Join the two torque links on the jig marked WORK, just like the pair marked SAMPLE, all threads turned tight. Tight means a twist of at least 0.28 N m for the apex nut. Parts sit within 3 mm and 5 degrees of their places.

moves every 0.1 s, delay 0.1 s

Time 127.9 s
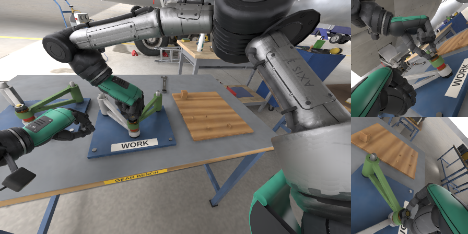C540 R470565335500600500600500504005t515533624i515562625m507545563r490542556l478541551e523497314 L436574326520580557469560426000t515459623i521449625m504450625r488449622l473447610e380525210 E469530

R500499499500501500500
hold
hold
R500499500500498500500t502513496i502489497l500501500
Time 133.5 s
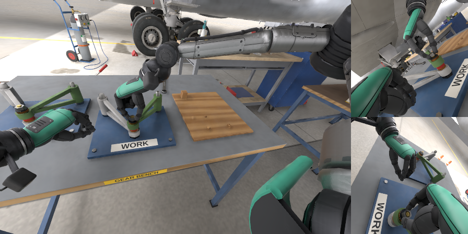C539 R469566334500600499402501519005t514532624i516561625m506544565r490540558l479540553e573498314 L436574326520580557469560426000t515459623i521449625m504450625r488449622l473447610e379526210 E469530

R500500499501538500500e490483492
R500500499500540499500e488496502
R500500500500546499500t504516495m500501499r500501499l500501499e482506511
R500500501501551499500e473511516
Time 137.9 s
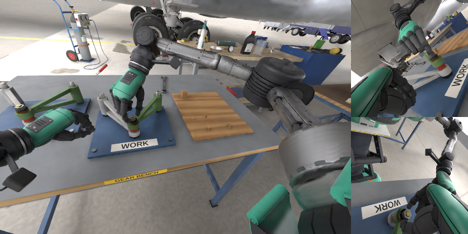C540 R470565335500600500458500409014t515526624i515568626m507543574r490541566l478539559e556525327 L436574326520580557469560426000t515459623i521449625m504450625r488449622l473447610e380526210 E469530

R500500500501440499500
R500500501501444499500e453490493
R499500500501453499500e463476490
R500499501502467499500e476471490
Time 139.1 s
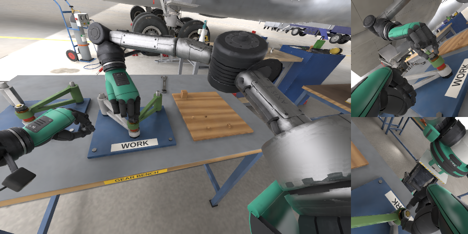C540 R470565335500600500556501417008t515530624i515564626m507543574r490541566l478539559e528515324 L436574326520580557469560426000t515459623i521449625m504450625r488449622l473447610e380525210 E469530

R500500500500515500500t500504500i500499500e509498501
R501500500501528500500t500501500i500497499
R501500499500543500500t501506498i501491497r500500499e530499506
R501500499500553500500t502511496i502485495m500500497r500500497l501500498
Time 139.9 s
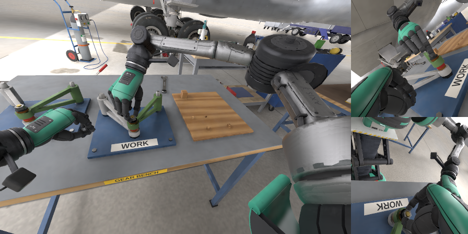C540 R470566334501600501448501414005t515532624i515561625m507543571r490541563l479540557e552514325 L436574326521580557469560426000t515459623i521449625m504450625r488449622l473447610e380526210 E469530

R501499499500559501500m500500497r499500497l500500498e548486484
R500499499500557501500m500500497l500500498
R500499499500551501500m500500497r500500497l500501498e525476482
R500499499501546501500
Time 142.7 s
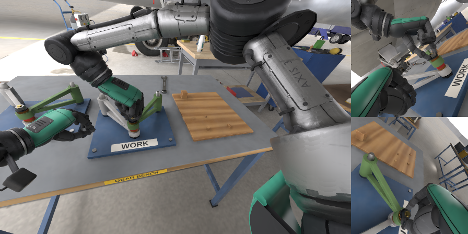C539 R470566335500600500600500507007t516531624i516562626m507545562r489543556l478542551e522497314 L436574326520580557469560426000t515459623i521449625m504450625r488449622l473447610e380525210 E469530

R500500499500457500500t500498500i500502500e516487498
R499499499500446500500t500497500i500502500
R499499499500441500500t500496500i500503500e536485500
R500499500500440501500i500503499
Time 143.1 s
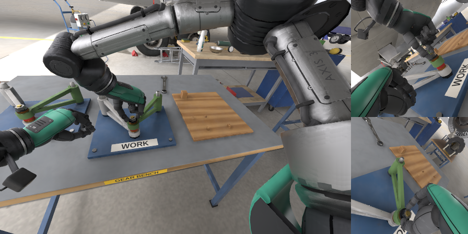C539 R469566335500600500574500567011t516529624i516565626m507545562r489543556l478542551e529493314 L436574326521580557469560426000t515459623i521449625m504450625r488449622l473447610e380525210 E469530

R501499499500440500500t500499500m500500501r500500501l500500501e549495503
R500499499500440500500m500499505r500499502l501498503
R500500499500440501500t499500500i499500500m500498507r500498506l501497504e558511504
R501500500500441501500m499498507r500499504l500499504
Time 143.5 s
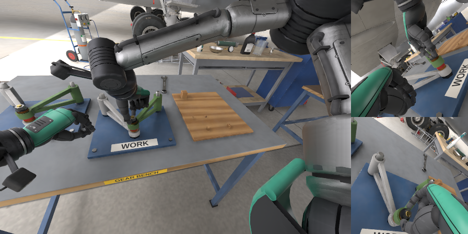C539 R469566335501600499496501600014t516527624i516568625m507545565r490542558l478541553e548491315 L436574326521580557469560426000t515459623i521449625m504450625r488449622l473447610e380525210 E469530

R501499499500443501500m499499507l500500502e556534506
R501500500500446501500m500500502r500500502l500500502
R502500502500450501500m500500502
R501500502500454501500m500501502r500500502
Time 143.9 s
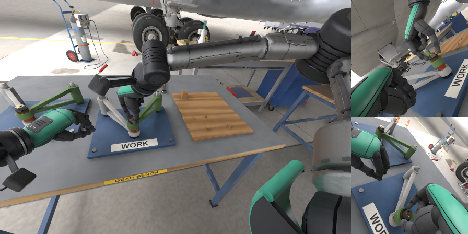C539 R469566334501600500424500565013t515527624i515568625m506543572r490541562l478540556e570502317 L436574326520580557469560426000t515459623i521449625m504450625r488449622l473447610e379525210 E469530

R501500501499456501500m500500502r500500502l501500502
R500500501499455500500m500501502r500500502e503528508
R501500502499454500500r500500502e494536512 Le500501500
R501501502499451500500l500500501e484539515
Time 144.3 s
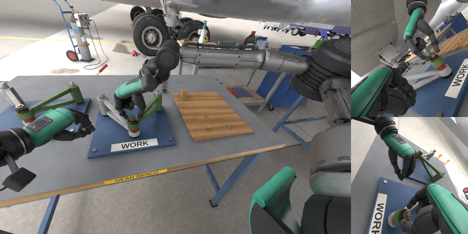C539 R469566334501600500400501505014t515527624i515568625m506543574r490541564l478540559e576512319 L436574326520580557469560426000t515459623i521449625m504450625r488449622l473447610e380525211 E469530

R501500501500446500500r500499501
R500501500500441500500
R500499500500439501500r500499501
R500500500499439500500e446503509
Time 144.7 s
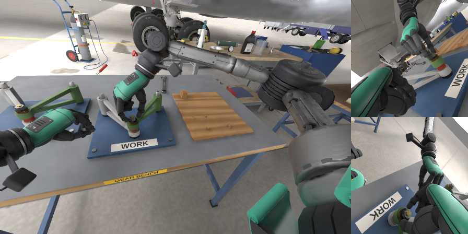C539 R470566335500600501426501433014t515527624i515568625m506544574r490540566l478540559e565524325 L436574326520580557469560426000t515459623i521449625m504450625r488449622l473447610e379526210 E469530

R500500500500439500500e442495505
R499499501501439499500
R499499501501439499500e445494495
R499500500501444499500e454480491
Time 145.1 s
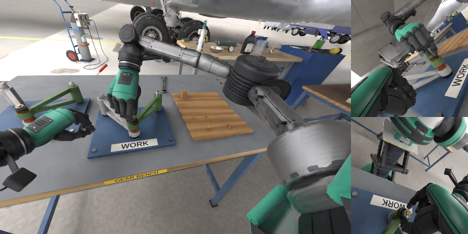C540 R470566335499600500505500400014t515527624i515568625m506544574r490540566l478540559e543525327 L436574326520580557469560426000t515459623i521449625m504450625r488449622l473447610e380526210 E469530

R500499500501453499500e465466488
R501498501501467499500e476467488
R501498501501484499500
R501499501
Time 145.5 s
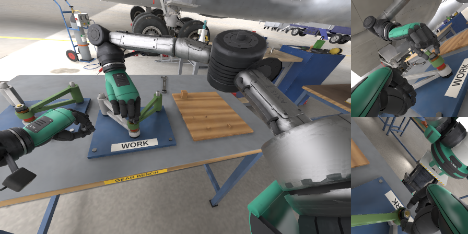C539 R470565335500600499560500420014t515527624i515568625m506544574r490540566l478540559e528515323 L436574326520580557469560426000t515459623i521449625m504450625r488449622l473447610e380526211 E469530

hold
hold
Rt500504500i500495500
hold
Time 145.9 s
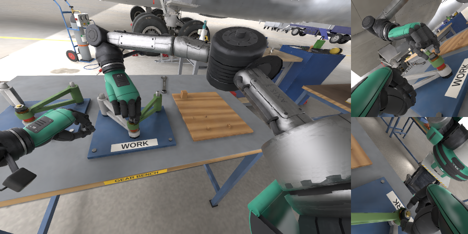C540 R470566335500600500561500421014t515527624i515568625m506544574r490540566l478540559e527514323 L436574326520580557469560426000t515459623i521449625m504450625r488449622l473447610e380526210 E469530

R500500500501502500500t500504500i500495500
R500500500501505500500t500504500i501494500
R500500500500516500500i500499500
R500500500500528500500t500504500e517499503
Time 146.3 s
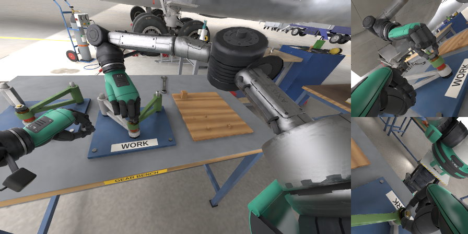C539 R470566335500600501556501417007t515531624i515563626m506544574r490540566l478540559e527514323 L436574326520580557469560426000t515459623i521449625m504450625r488449622l473447610e380526210 E469530

R501500500500543500500t501504499i501493498r500500499
R501500499500554500500t502509497i502486496m500500497r500500497l501500498e543498506
R501500499500559501500t502514495i503481493
R501499499500561501500i502483494m500500497r500500497l501501497
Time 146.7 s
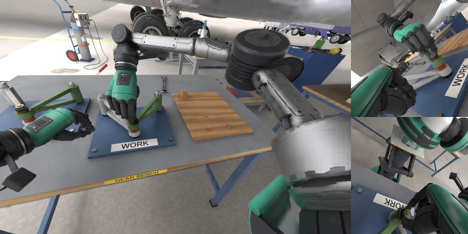C540 R470566335501600501494501400006t515532624i516562626m506544573r490540564l478540558e539513325 L436574326520580557469560426000t515459623i521449625m504450625r488449622l473447610e380525210 E469530

R501499499500561501500t502516495i502483494m500500497r500500497
R501499500500560501500m500500497l501500498
R500499500500559501500i503484495m500500497r500500497l500500498e549491486
R500499499500558501500
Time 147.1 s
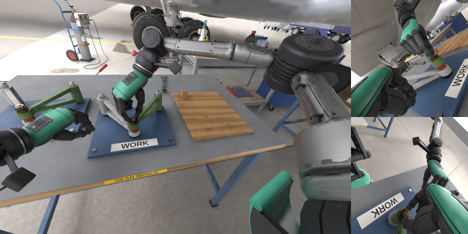C540 R470566334501600500420501440005t515532624i515561625m507544569r490540561l479540556e562513324 L436574326521580557469560426000t515459623i521449625m504450625r488449622l473447610e380525210 E469530

R500499499500553501500m500500497r500501497l500500498e528477482
R500500499500547501500
R500500499501543500500t504516495m500500497r500501498l500501498
R500500499501541500500e498473487
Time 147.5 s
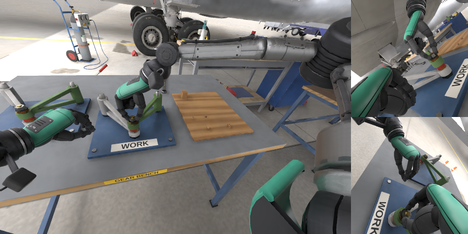C539 R470566334500600499401500510005t514532624i516561626m507544566r490540558l478540553e574504317 L436574326520580557469560426000t515459623i521449625m504450625r488449622l473447610e379525210 E469530

R500500499501539500500m500500497r500501498l500501498e495485494
R500500499501540499500e492499503
R500500500500546499500e484508511
R500500500500552499500m500501499r500502499
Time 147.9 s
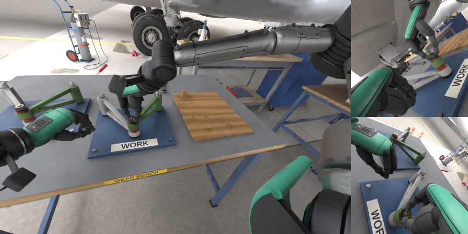C540 R470566334500600499423501564005t514532624i516561626m507544563r490541556l478541551e572498314 L436574326520580557469560426000t515459623i521449625m504450625r488449622l473447610e380525210 E469530

R499500500501556499500
R499500500501559498500
R500500500501561498500
R500500500500561499500e440490496
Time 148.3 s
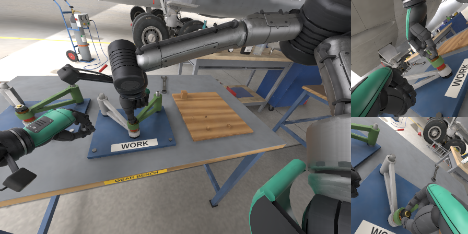C539 R469566335499600499494501600006t515532624i517561626m507545563r490543556l478541551e557495317 L436574326520580557469560426000t515459623i521449625m504450625r488449622l473447610e380526211 E469530

R500500500500560499500
R500500499500560498500e449498492
R500500499500561498500
R500501499500561498500t505517495e462512497
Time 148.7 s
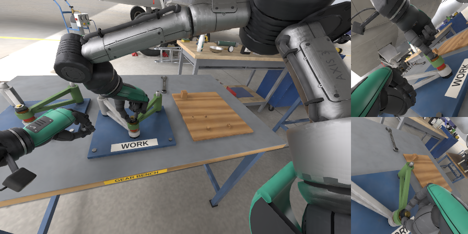C539 R470566335499600500573501569006t515532624i517561626m507545563r490543556l478541551e534492315 L436574326520580557469560426000t515459623i521449625m504450625r488449622l473447610e379525210 E469530

R500500500499553499500
R500500500499542500500
R500500500500525500500
R500500500500510500500
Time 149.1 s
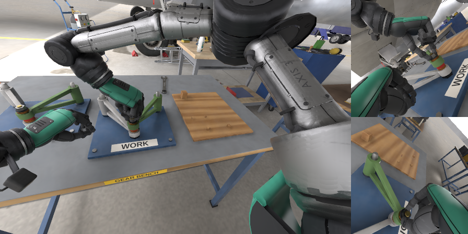C539 R470566335499600500600501505006t516532624i517561626m507545563r490543556l478541551e523498315 L436574326520580557469560426000t515459623i521449625m504450625r488449622l473447610e380526210 E469530

hold
hold
R500500500500498500500t502510497i500491497
R500500499500495500500t500502500i500498500
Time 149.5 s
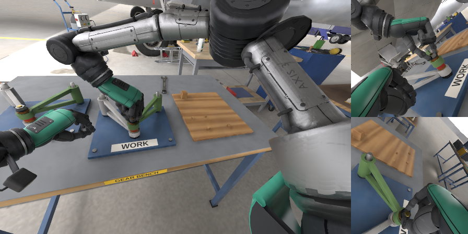C539 R470566335500600500600500502006t516532624i517561626m507545563r490543556l478541551e522499315 L436574326520580557469560426000t515459623i521449625m504450625r488449622l473447610e379526211 E469530

R500500499500485500500t500499500i500501500e504494498
R500500500500474501500t500498500i501502500
R500500500500460501500t500498500e516487498
R500500500500449500500t500497500i500502500
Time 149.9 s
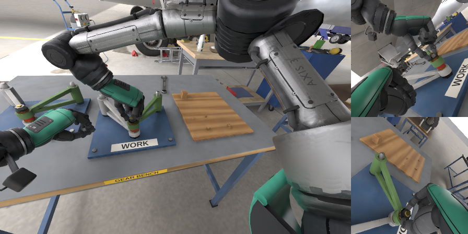C539 R470566335499600500596501529009t516530625i516563626m507545563r490543556l478541551e524497315 L436574326520580557469560426000t515459623i521449625m504450625r488449622l473447610e380526210 E469530

R500500500500444500500t500495500i500506500m500499503r500498502l500499501
R500499500500444500500t499496500i499506499m500498507r500499504l501497503e539490502
R500499500500444500500m500498507r500497505l501498505
R500499500500443500500i499501500m500499507r500499506l501499503e550500503
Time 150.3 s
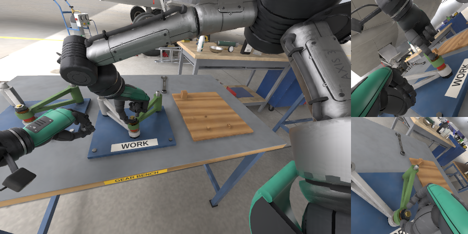C539 R470566335500600500545500589016t516526625i516569625m507544567r490542558l478539553e537492315 L436574326521580557469560426000t515459623i521449625m504450625r488449622l473447610e380525210 E469530

R500499500500443501500i500499500m500500505l500500502
R501499499500444501500i500498500r500500504l500500502e556515503
R501500499501444498500
R500500499503444496500m499500501r500500502e540519500
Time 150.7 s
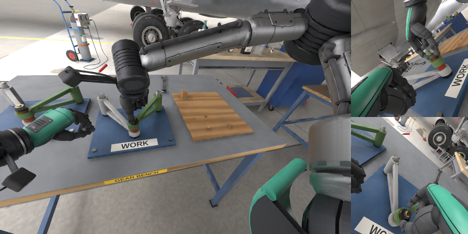C540 R469566334501600500465501594016t515525625i516569625m507543573r490540564l478539557e558495317 L436574326520580557469560426000t515459623i521449625m504450625r488449622l473447610e379525210 E469530

R499500499507445493500l500500502
R499500498512447491500r500500501e520511499
R500501497517448492500
R502501496520448495500l501500501e519512497
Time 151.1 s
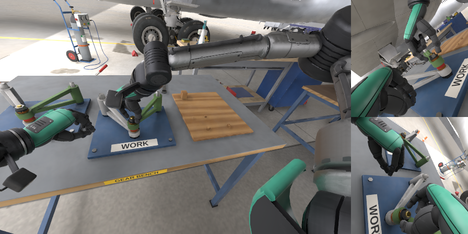C539 R469566334507598516409500541016t515525625i516568625m506543574r490540566l478539559e571501317 L436574326520580557469560426000t515459623i521449625m504450625r488449622l473447610e380526210 E469530

R504501496522450499500e525524498
R505501497522453502500
R505502499520458505500
R504502500518463507500
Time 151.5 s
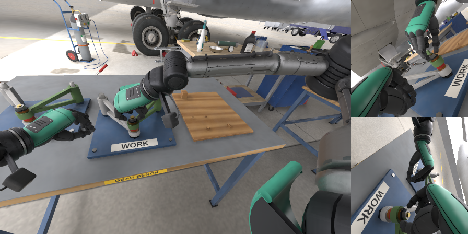C539 R470566334486588545404499471015t515525625i516568625m506543574r490540566l479539559e580509316 L436574326520580557469560426000t515459623i521449625m504450625r488449622l473447610e379525210 E469530

R504502500516466508500e521531495
R505502501514468510500e519536495 Le500499500
R505503502512469512500e515535494
R505503503512469513500e510529495
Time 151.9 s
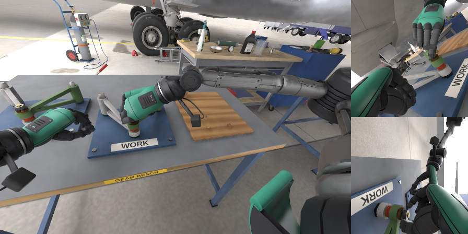C540 R470566334452574548429499430015t515525625i516568625m506543574r490540566l479539559e590522313 L436574326520580557469560427000t515459623i521449625m504450625r488449622l473447610e380525210 E469530

R504503503511470513500e504525498
R503502503508472514500
R502502502505478512500
R500500501
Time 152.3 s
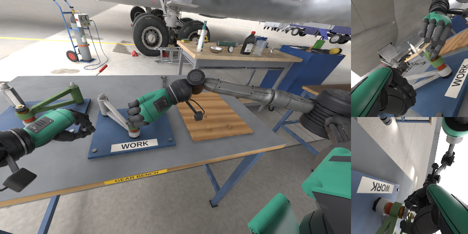C539 R471567334423556530463499407015t515525625i516568625m506543574r490540566l479539559e592533312 L436574326520580557469560426000t515459623i521449625m504450625r488449622l473447610e379525211 E469530

R499500499501497502500
hold
hold
hold
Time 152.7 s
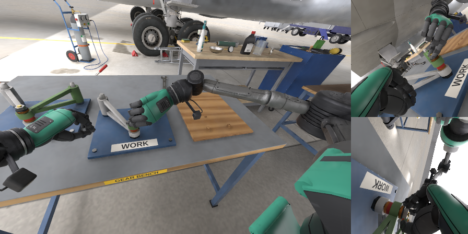C539 R471567334419553527468500405015t515525625i516568625m506543574r490540566l479539559e591534313 L436574326520580557469560426000t515459623i521449625m504450625r488449622l473447610e380525211 E469530

hold
Rt500504500i499498500
Rt500506500i500496500
Ri500496500
Rt500505500i500495500
Rt500505500i500495500
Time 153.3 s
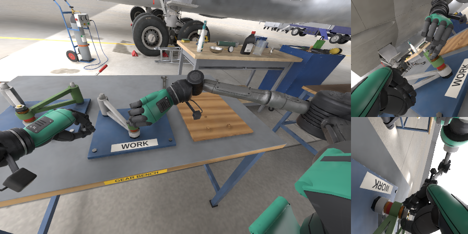C539 R471567334419553527468500405009t515530625i515566625m506543574r490540566l479539559e591534313 L436574326520580557469560426000t515459623i521449625m504450625r488449622l473447610e380525211 E469530

Rt500501500i500495500
hold
Rt501515495i502486495m500501499r500500499l500500499
Rt503529488i505474489m500500497r500500497l500500498
Rt505539481i507466482l500500497
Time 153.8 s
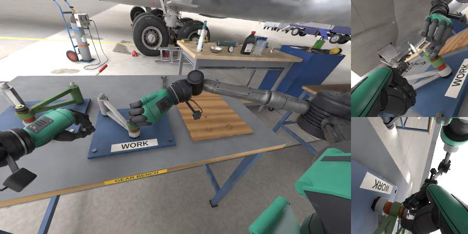C539 R471567334419553527468500405006t515531625i515561626m506543573r490540566l479539559e591534313 L436574326520580557469560426000t515459623i521449625m504450625r488449622l473447610e380525211 E469530

R500500500500501500500t503531486i505473487m500500497r500500497
R500500498501507499500t503522492i504480492m500500497r500500497l501501497
R499501497501515499500t502517494i503485494m500500497
R499501496500520499500t502519493i502483493m500500497r500500497l501501498
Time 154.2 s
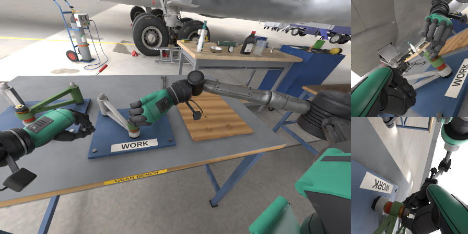C539 R470567334421553530465500406004t515533624i517561625m506544570r491540562l479539556e592534312 L436574326520580557469560426000t515459623i521449625m504450625r488449622l473447610e380525210 E469530

R499501497500522499500t502524491i502479491m500500497r500500497l500500498
R498501497500521500500t503528489i503476490m500500497l500500498
R498500497500520500500t504531487i505473488m500500497r499501497l500500498
R499501497500518500500t506536483i506468484m500500497l500501498
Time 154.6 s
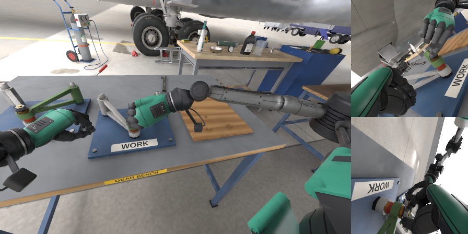C539 R470568334434554552439501421004t514533624i516561625m506544566r491540559l479540553e596533309 L436574326520580557469560426000t515459623i521449625m504450625r488449622l473447610e380525211 E469530

R499504496500516499500t503537482i501467482m500501498
R498502497500516500500t506537481r500501499
R498501497500518500500t507538481i506468483m500501499l500501499
R497501497500521499500t508538481r500502499
